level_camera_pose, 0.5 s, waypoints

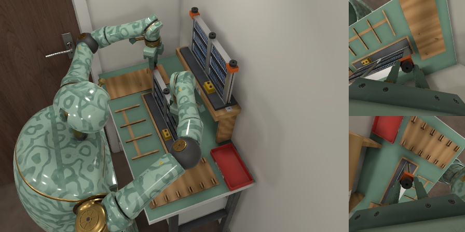R 35 1041 794, 0 100 0, -46 0 -89, 35. L -87 1041 1108, 0 100 0, 28 0 96, 34. Base. Camera 1259, 1 79 61, 100 -1 0
R509760448500600500454500411035 L478760527500600500528500596034 B500500500

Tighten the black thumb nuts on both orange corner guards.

R509760448500600500453500411000 L478760527500600500529500596000
